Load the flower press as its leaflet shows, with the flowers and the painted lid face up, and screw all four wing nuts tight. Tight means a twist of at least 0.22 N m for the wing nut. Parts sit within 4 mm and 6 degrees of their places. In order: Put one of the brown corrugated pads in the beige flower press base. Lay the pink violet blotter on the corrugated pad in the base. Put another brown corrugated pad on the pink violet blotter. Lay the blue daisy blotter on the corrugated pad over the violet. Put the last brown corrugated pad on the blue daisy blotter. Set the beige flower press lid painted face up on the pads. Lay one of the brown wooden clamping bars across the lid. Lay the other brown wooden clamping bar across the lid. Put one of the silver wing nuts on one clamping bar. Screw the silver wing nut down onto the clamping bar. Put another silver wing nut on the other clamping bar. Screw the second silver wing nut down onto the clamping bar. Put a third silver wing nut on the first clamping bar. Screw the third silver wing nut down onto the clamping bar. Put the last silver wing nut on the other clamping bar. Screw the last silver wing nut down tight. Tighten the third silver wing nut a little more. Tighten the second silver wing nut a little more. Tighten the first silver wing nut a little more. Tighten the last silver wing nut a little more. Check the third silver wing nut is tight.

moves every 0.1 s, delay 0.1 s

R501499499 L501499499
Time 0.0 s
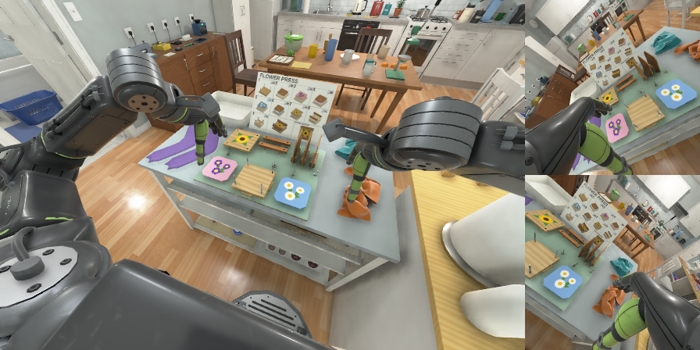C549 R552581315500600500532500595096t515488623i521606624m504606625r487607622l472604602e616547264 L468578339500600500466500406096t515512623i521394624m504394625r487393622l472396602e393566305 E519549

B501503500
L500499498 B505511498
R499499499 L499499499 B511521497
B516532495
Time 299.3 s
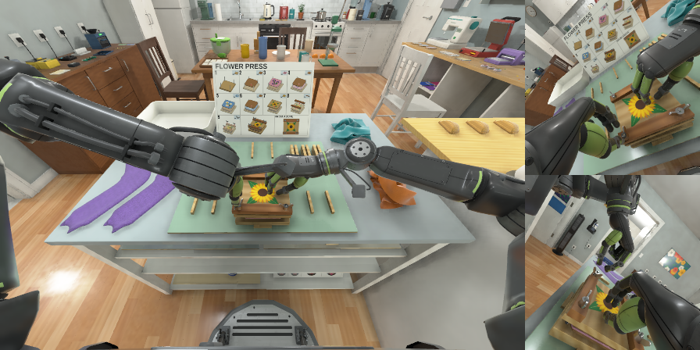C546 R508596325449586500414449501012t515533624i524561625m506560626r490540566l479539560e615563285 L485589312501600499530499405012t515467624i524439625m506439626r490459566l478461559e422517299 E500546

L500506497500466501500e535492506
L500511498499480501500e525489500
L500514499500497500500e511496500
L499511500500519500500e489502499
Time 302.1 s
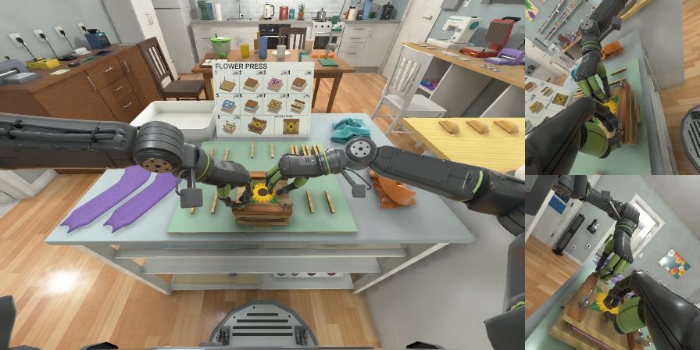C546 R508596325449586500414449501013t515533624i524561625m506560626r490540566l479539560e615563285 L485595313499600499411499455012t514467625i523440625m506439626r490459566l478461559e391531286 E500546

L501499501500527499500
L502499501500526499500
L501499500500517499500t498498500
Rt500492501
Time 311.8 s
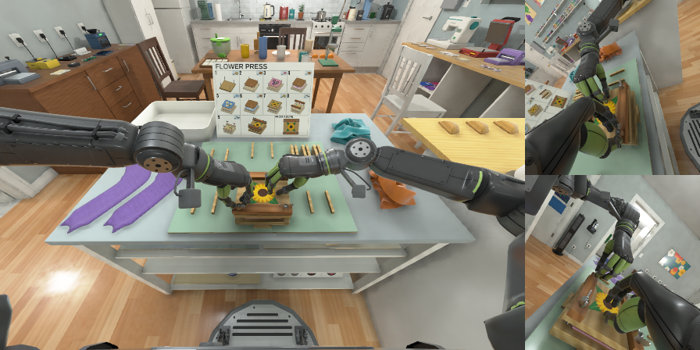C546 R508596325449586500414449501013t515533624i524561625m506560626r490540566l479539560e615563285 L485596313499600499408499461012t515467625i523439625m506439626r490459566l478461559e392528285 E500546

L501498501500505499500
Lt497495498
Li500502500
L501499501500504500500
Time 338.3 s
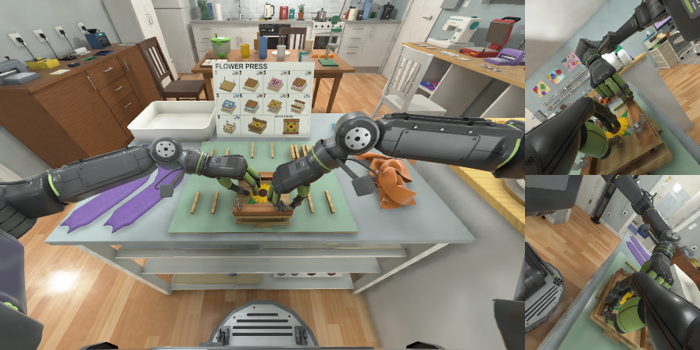C546 R515594311500600499400500502013t515533625i524561625m507562626r490540566l479539560e610540289 L493598324550586498414550502011t515466624i524440626m506439626r490459566l478461559e386566285 E500546

R499499500500536500500
R499499500500536500500m499497499e494490502
R499499501500538500500e492506511 Lt500505501
R500499501501536500500m499497499e489516517
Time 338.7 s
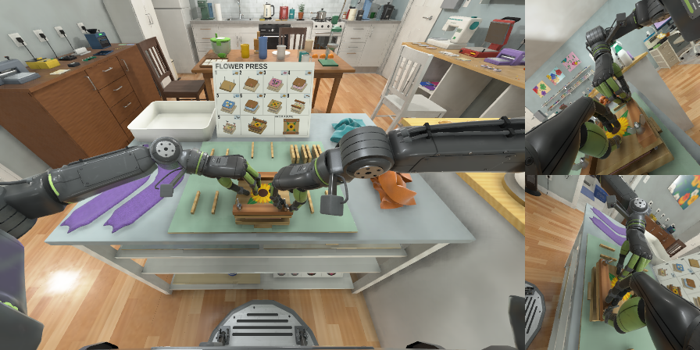C546 R515594311500600499420501559013t515533625i524561625m507562626r490540566l479539560e609534288 L493598324550586498414550502011t515466624i524440626m506439626r490459566l478461559e387566285 E500546

R500499501501523500500
Rm500497499 Lt499505502
Lt499506502
R501499500500500500500m500497499
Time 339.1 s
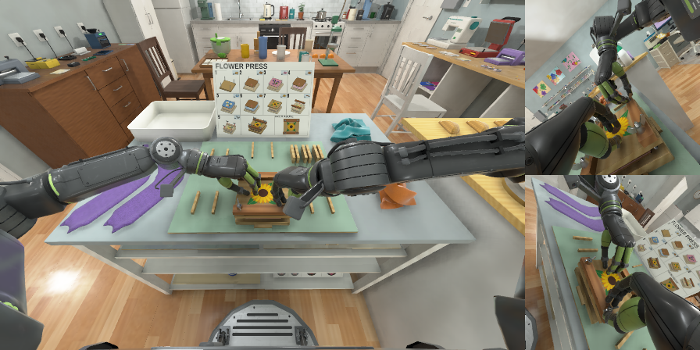C546 R514594311500600500439500579013t515533625i524561625m506561625r490540566l479539560e607537291 L493598324550586498414550502011t515466624i524440626m506439626r490459566l478461559e387566285 E500546

R501499500500502500500
R500499499500512500500
R500499499500522500500 Lt499507501
R500499500500526500500
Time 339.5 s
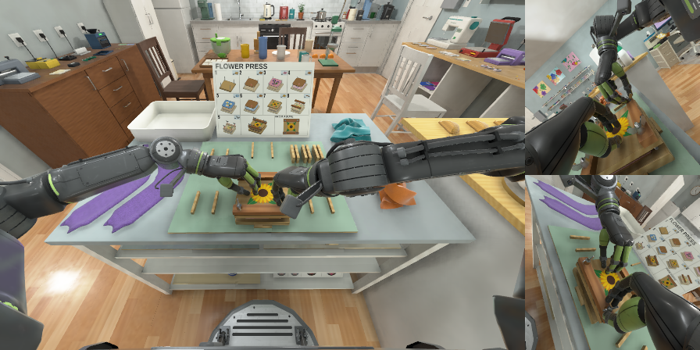C546 R514594311500600500445500583013t515533625i524561625m506560625r490540566l479539560e605536293 L493598324550586498414550502012t515466625i524440626m506439626r490459566l478461559e386566285 E500546

R500499500500526500500
R500499499500517500500
R500499499 Lt498507501
hold
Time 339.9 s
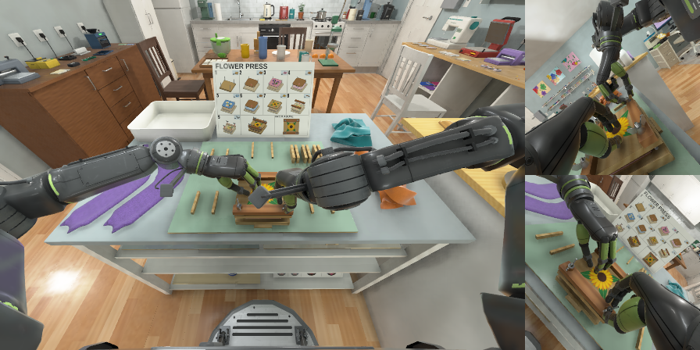C546 R514594312500600500476500597013t515533625i524561625m506560625r490540566l479539560e596533298 L493598324550586498414550502012t515466624i524440626m506439626r490459566l478461559e387566285 E500546

Rm499498498
R500499499500502500500 Lt498507502
R500499499500512500500t501501499 L500501500
R500499500500522500500m500498499
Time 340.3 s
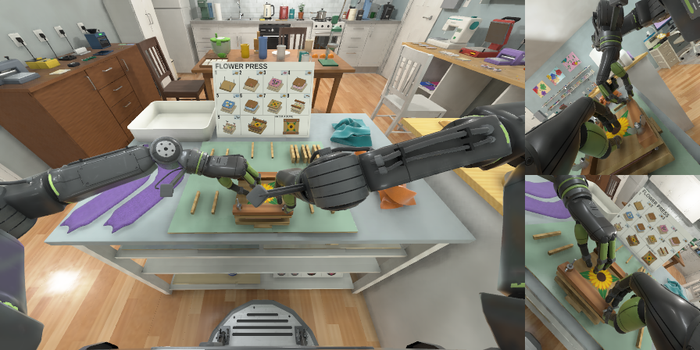C546 R514594312500600500480500598013t515532625i524561625m506560625r490540566l479539560e594533299 L493598324550586498414550502012t515466624i524440626m506439626r490459566l478461559e386566285 E500546

R500498500500527500500e471491512 Lt498508501
R500498500500526500500t501502500m501500500
R500499500500516499500t501507498i500498499m500498499r500500499l500500499
Rt502513496i499495498m500496498r500500497l500500497
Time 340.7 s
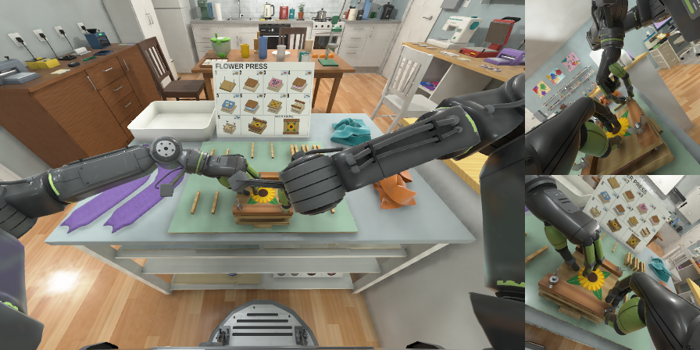C546 R514594312500600500516500599014t514532624i524560625m506561625r490540566l479539560e584530304 L493598324550586498414550502012t515466624i524440626m506439626r490459566l478461559e387566285 E500546

Rt502513496m500495498l501500497
Rt502510497r500500497
R501498500500502500500t502512497i500498500m499494498r500500497l501501498 Lt498508501
R501498501500512500500t503513496i500498500l500500498
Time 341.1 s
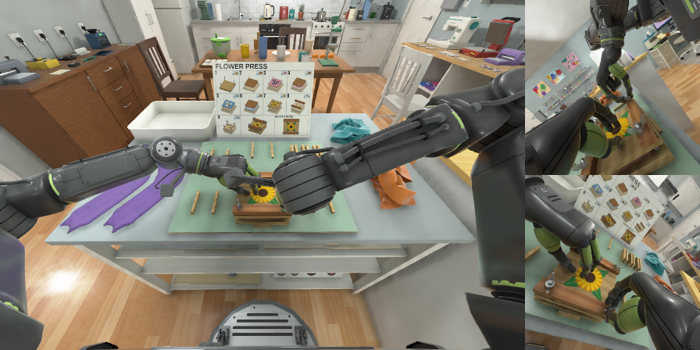C546 R514594312500600499518500598008t514535623i523556623m507560624r490540562l479539557e583530304 L493598324550586498414550502012t515467624i524440626m506439626r490459566l478461559e387566286 E500546

R501499501500522500500m499493497r500500497l500500498e478487503
R501499501500526500500t503510497m500494498r500500497l500500498e473476499
R501499501500526500500t505507499i500502501m500495499l500501498e474474496
R502499501500517500500t507505499i500503501m499495498r500501498l500501498
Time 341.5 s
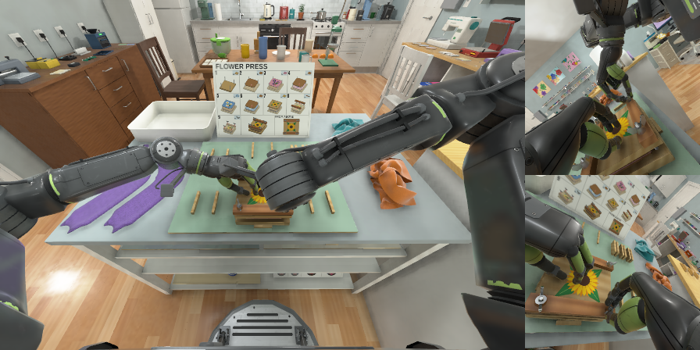C546 R514594312500600499542501591009t511535624i523554623m507562625r490540559l479540554e576525304 L493598324550586498414550502012t515467624i524440626m506439626r490459566l478461559e387566286 E500546

Rt508505499i501504501m499496498
Rt507504499m499496499r499502500l500500501
R502500499500501500500r499501502 Lt498509502
Rt506504500i500501501r500500503l500499503
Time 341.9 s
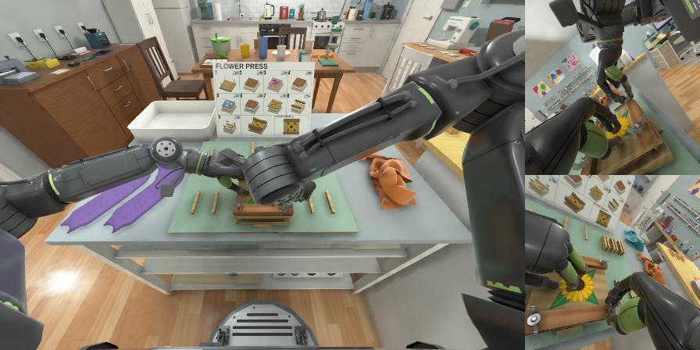C546 R514594313500600500555500584014t509532624i524558624m507562626r490542558l478541553e572522304 L493598324550586498414550502013t515467624i524440626m506439626r490459566l478461559e387566285 E500546

Ri500501501m499497499r500499503
R502499499500503500500r500499503l501499502
R502500499500515500500t507504500l501500502e488490498
R502500500499525500500t507503500r500500502e478484496
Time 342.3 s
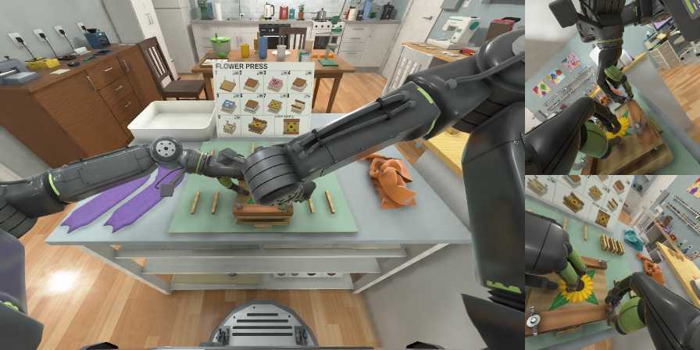C546 R514594313500600500556500583015t508531624i524559625m507562626r490541561l478540556e571522304 L493598324550586498414550502013t515467624i524440626m506439626r490459566l478461559e387566285 E500546

R502500499499519499500i500501500 Lt497508502
R502500498500508500500m498497499r500500501l500500501
R503500498500503500500r500500501
hold
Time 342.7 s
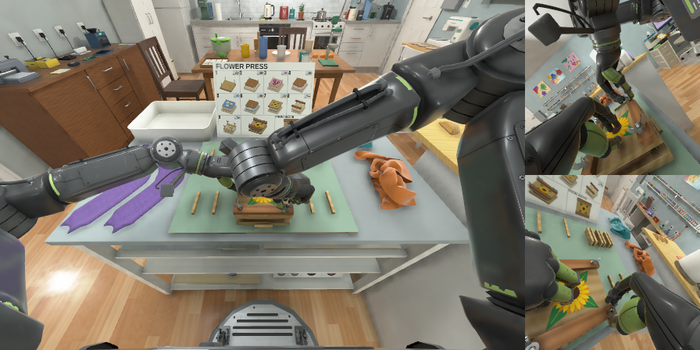C546 R514594313500600500574500567016t503531624i524560625m508564626r490541563l479540557e566518303 L493598324550586498414550502012t515467625i524440626m506439626r490459566l478461559e387566285 E500546

R502500498499497500500r500500501l500500501 L501502499
R502500497499477500500
R501500497500456500500
R501499497500451500500e541503490
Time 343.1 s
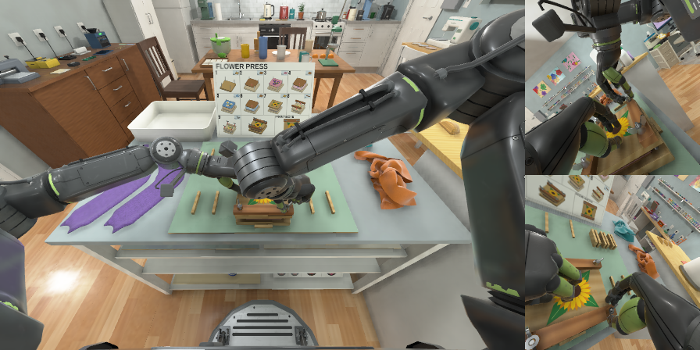C546 R514594313500600500556500583015t508531624i524560625m507563626r490541564l478540558e573518301 L493598324550586498414550502012t515467625i524440626m506439626r490459566l478461559e387566285 E500546

R501498497500456500500t506504500i500499500 Lt498508501
R500493498501466500500
R500488499501475500500
R501484499500478500500t501499500i500501500r500500502l501500501
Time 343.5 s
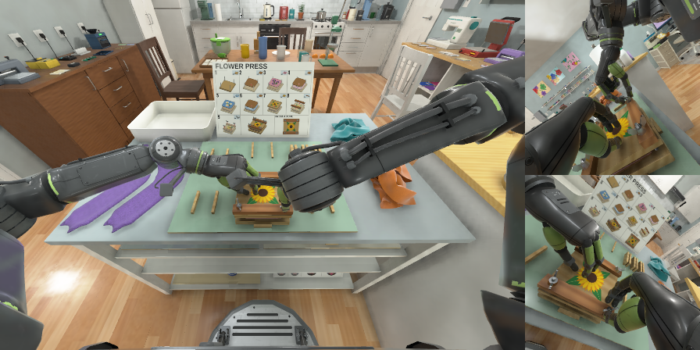C546 R514592312500600500500500600011t514534625i524559625m506560625r490541564l478540558e588519297 L493598324550586498414550502013t514468625i524440626m506439626r490459566l478461559e386566286 E500546

R501483498500477500500e529501484 Lt499507501
R501488501500481501500e523503487
R501495503500485501500
R501500506500484500500
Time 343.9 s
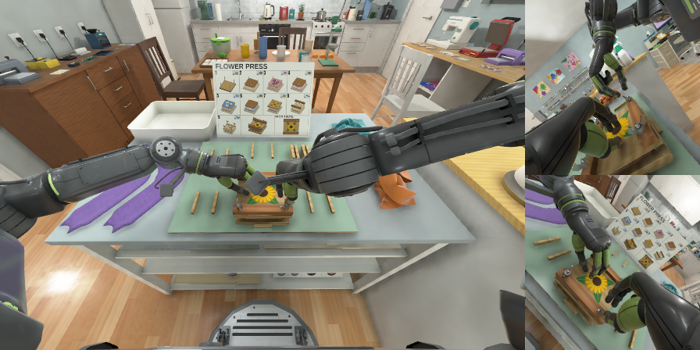C546 R514587313500600500470500596012t515533625i524560625m506560625r490541566l479540559e598521292 L493598324550586498414550502013t514468625i524440626m506439626r490459566l478461559e386566286 E500546

R501500508500479500500 Lt499507501
R501499509500474500500
R501499511500470500500
R501499512500466500500 Lt499507501
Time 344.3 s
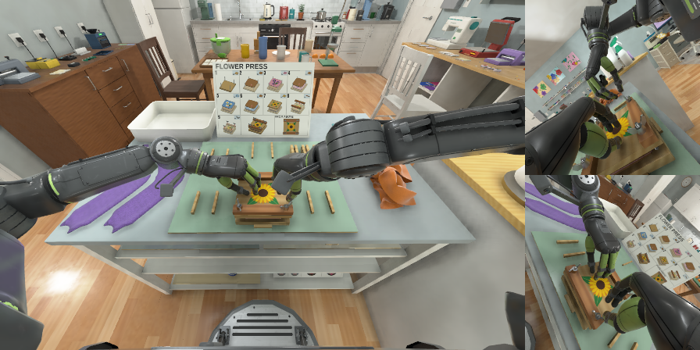C546 R514587315500600499445501583013t515533625i524561625m506560625r490541566l479540559e604526289 L493598324550586498414550502013t515467624i524440626m506439626r490459566l478461559e387566285 E500546

R501499513500464500500
R501499513501464500500 Lt499506501
R501500513501464500500e500528510
R501500513500463500500
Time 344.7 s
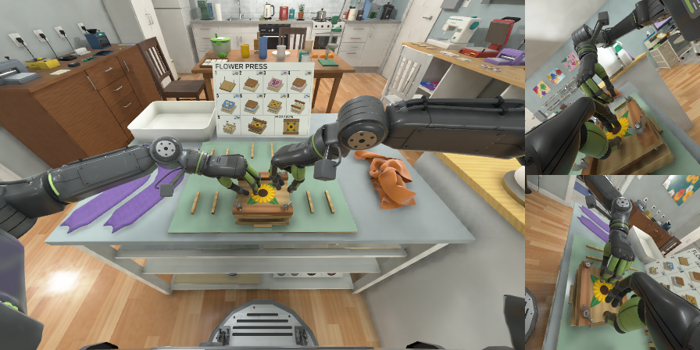C546 R514587322500600500408501540013t515533625i524561625m506560625r490541566l479540559e608537290 L493598324550587498414550502013t515468624i524440626m506439626r490459566l478461559e386566285 E500546

R500500514500461500500
R500499514500461501500 Lt499506501
R500500513500461500500
R500500513501461500500 Lt499505501
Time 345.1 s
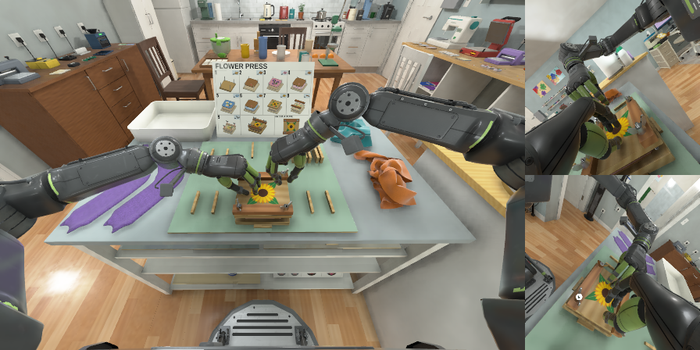C546 R514586327500600499400500491013t515533625i524561625m506560625r490541566l479540559e603545296 L493598324550587498413550502013t515467624i524440626m506439626r490459566l478461559e386566285 E500546

R500499514501461500500e466506521
R501499514501462500500e461502521
R500499514500462500500e457498519
R500500514500462500500e454495517
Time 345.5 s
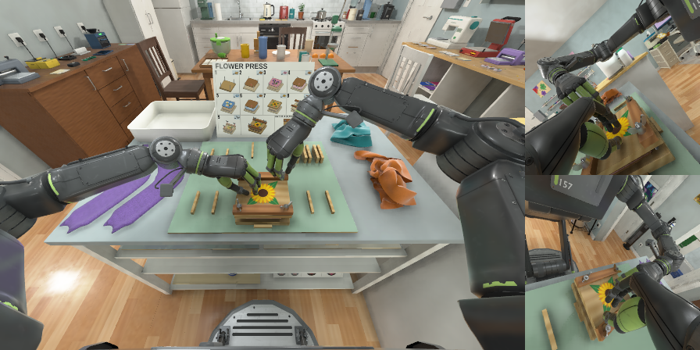C546 R514586333499600500421499438013t515533625i524561625m506560625r490541566l479540559e589548305 L493598324550587498413550502013t515467624i524440626m506439626r490459566l478461559e386566285 E500546

R501499515501462500500e453496514 Lt499505501
R501499513501465499500e455497510
R501500511501468499500e458494507
R501500510501473499500e462480502
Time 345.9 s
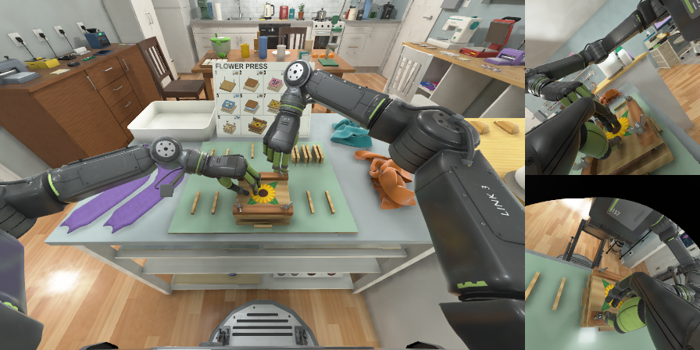C546 R514586340498600499465498406013t515533625i524561625m506560625r490541566l479540559e570547311 L493598324550586498414550502013t515467624i524440626m506439626r490459566l478461559e387566285 E500546

R501499508501478499500e467471497 Lt499505502
R502498506501483500500e473475496
R502498504501488500500e479482496
R502498503501493500500e486489497
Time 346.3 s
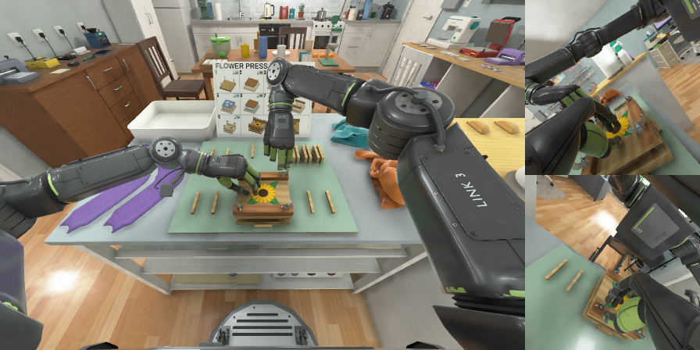C546 R514586344499600499501499400013t515533625i524561625m506560625r490541566l479540559e554536311 L493598324550586498414550502012t515466625i524440626m506439626r490459566l478461559e387566285 E500546

hold
hold
hold
Lt499506501
R501500498
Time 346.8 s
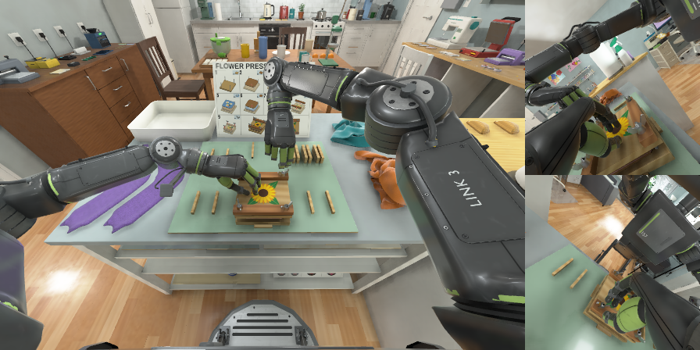C546 R514586344499600500505500400013t515533625i524561625m506560625r490541566l479540559e553535310 L493598324550586498414550502012t515466625i524440626m506439626r490459566l478461559e387566285 E500546

R504503494
R507506490501501499500
R506510491
R503512496500501500500 Lt499506501
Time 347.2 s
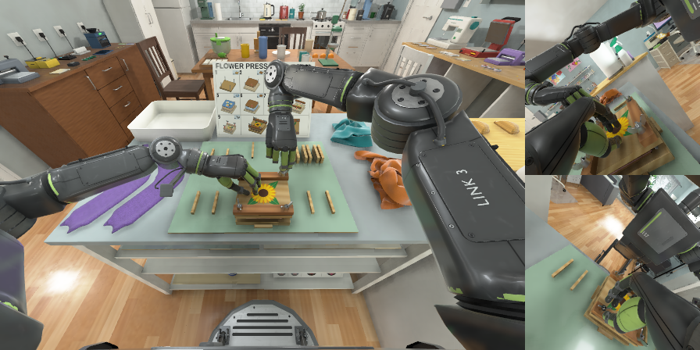C546 R516588342500600500504500400013t515533625i524561625m506560625r490541566l479540559e558534310 L493598324550586498414550502012t515466625i524440626m506439626r490459566l478461559e387566285 E500546

R501512499500516500500 Lt500506500
R500511498500535500500e532512500
R501506497500546501500e546512497
R502501498500549501500e551511492
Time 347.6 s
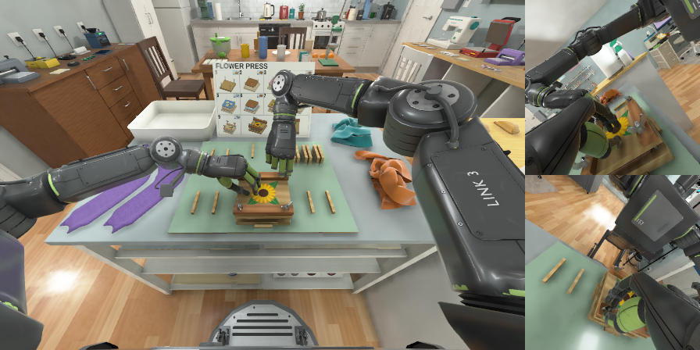C546 R516593341500600500480500402013t515533625i524561625m506560625r490541566l479540559e564537310 L493598324550586498414550502012t515466624i524440626m506439626r490459566l478461559e387566285 E500546

R501499498500549501500
R500499498500549501500
R500499499500549501500e542490480
R500499499501549501500t502502500 Lt500505502
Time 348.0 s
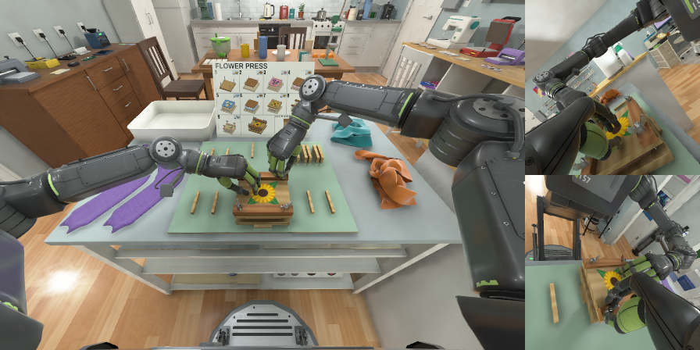C546 R515594341500600500415500447014t514532625i524561625m506562626r490541566l479540559e589537303 L493598324550586498414550502013t515467624i524440626m506439626r490459566l478461559e386566285 E500546

R499499499501549500500t502502499e529477477
R499499500500549501500m500497499
R499499500500547501500t503502499e505459478
R499499500501544501500m500496499
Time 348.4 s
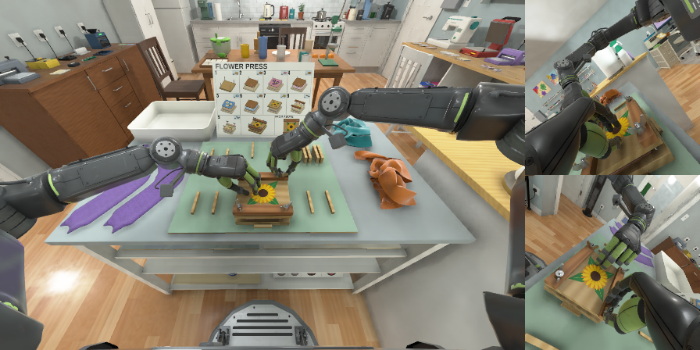C546 R515594341500600499401500517014t514532624i524561625m507562625r490541566l479540559e597525294 L493598324550586499414550502013t515467624i524440626m506439626r490459566l478461559e386566285 E500546

R499498499501537500500e471443481
R499498499500527500500 Lt500505501
R500499499500520500500m499497499
R500499499500518500500t502503500m499496499e472474491
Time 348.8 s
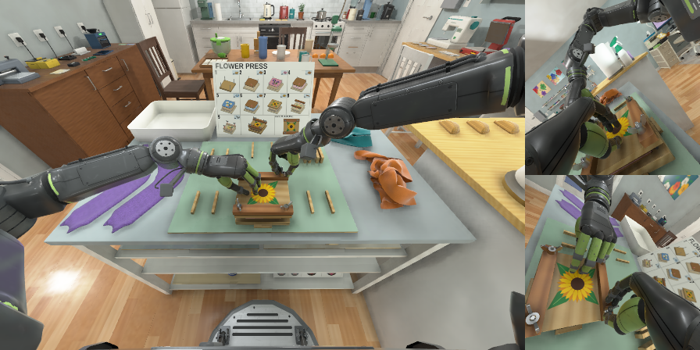C546 R515594341500600500421500561014t515532624i524561625m507561626r490541566l479540559e584504287 L493598324550586498414550502012t515467624i524440626m506439626r490459566l478461559e387566285 E500546

R500499499500517500500e482485494 Lt499505501
R500499500500517500500e489492497
R500499499500511500500
hold
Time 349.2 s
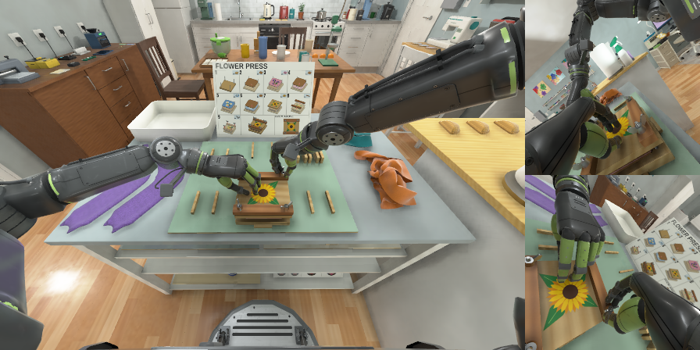C546 R515594341501600500438500578013t515532625i524561625m506561626r490541566l479540559e578500286 L493598324550586498414550502012t515467624i524440626m506439626r490459566l478461559e387566285 E500546

Rt503503499
R501499499500501501500m500496498
hold
Rt502503499
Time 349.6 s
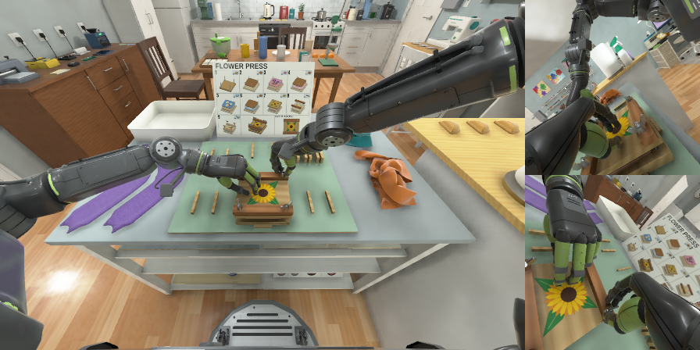C546 R515594341500600500439500580013t515533624i524561625m506561626r490541566l479540559e578500285 L493598324550586498414550502012t515467624i524440626m506439626r490459566l478461559e387566285 E500546

R500499499500501500500e501501501
R500499499500510499500e495498500
R500499499500520500500t502504500e492498501
R500499500500525500500e496503505
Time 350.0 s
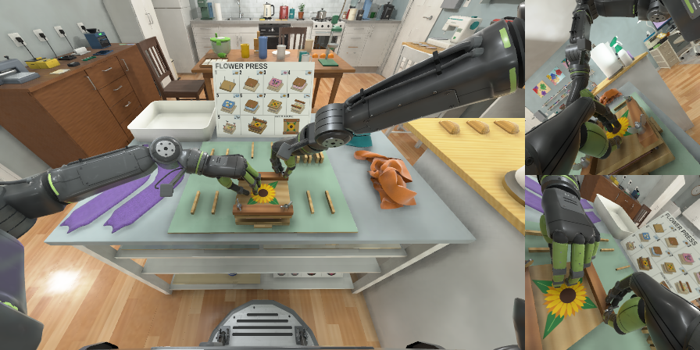C546 R514594341501600500448500585013t515533624i524561625m506561625r490541566l479540559e576499285 L493598324550587498414550502012t515467624i524440626m506439626r490459566l478461559e386566285 E500546

R500499501501527500500m499496498e499508509
R500499500501520500500
R500499500500509500500e499504504
Rt502503499m500496498
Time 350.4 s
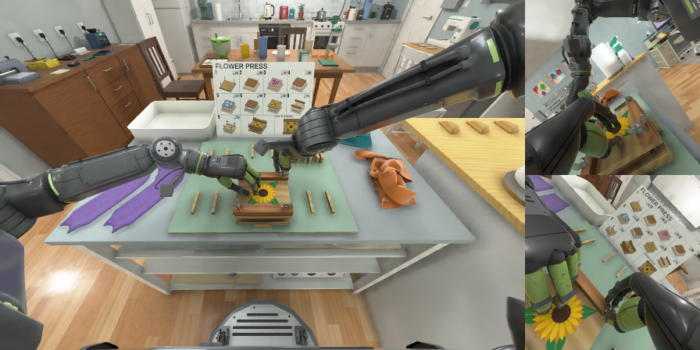C546 R514594341500600500475500597013t515533625i524561625m506561625r490541566l479540559e576501288 L493598324550586498414550502012t515467624i524440626m506439626r490459566l478461559e387566285 E500546

hold
R501499499501501500500
R500499499501509500500e499503504
R500499500500519500500t502504499e496508509 Lt500505502
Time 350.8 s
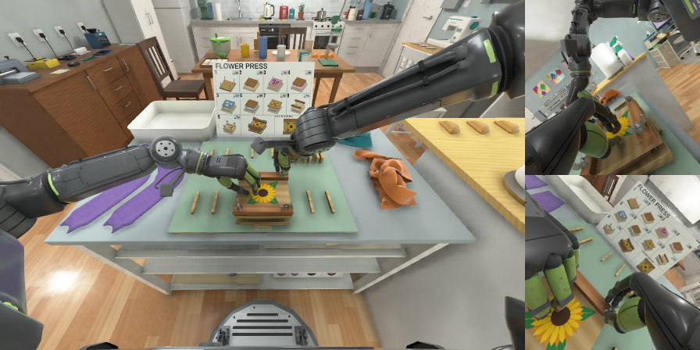C546 R514594342500600501479499598013t515533625i524561625m506561625r490541566l479540559e576502289 L493598324550586498414550502012t515467624i524440626m506439626r490459566l478461559e387566285 E500546

R500499501500526501500m500496499e494512513
R501499500500528500500e492513515
R501499500500520500500
R501499499500509500500t505505498
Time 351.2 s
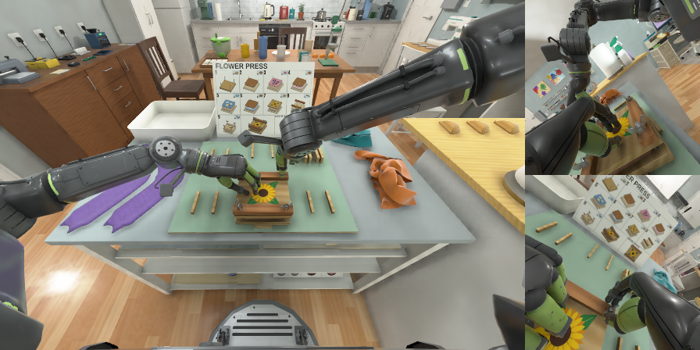C546 R514594342500600500515500599015t512531625i524561625m507562626r490541566l479540559e573507294 L493598324550586498414550502012t515466625i524440626m506439626r490459566l478461559e387566285 E500546

R501499499t506506498 Lt499506501
Rt507507498m499494498
Rt508507499
hold
R501499499500504500500t509508498m498493497 Lt499506500
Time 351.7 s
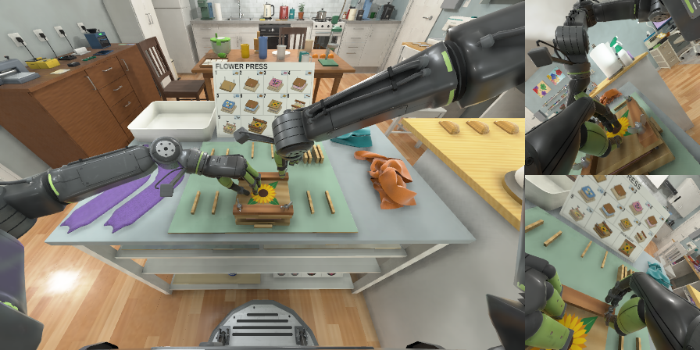C546 R514594342500600500518500598015t512531624i524561625m507562626r490541566l479540559e572507294 L493598324550586498414550502012t515466625i524440626m506439626r490459566l478461559e387566285 E500546

R501499499500513500500
R501499500500522500500t510509498e487509509
R502499500500526500500e490518515
R502499500500524500500t515511498m498491496e493518514
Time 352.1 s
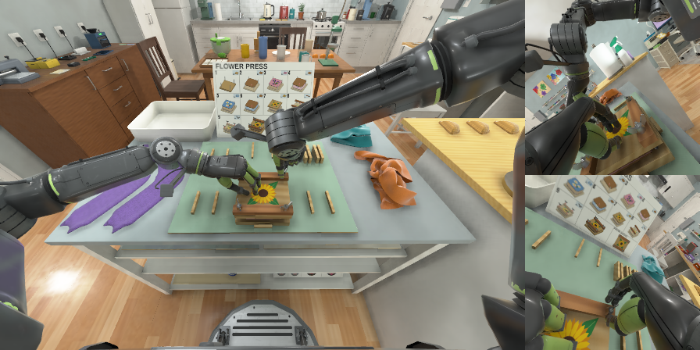C546 R514594342500600501538499592017t508530624i524561625m507563626r490541566l479540559e569510298 L493598324550586498414550502012t515466624i524440626m506439626r490459566l478461559e387566285 E500546

R503500499499514500500t518512498m498490496 Lt500507502
R503500498499506500500t522513498
Rt524514498m498489496
Rt526514497m497488495
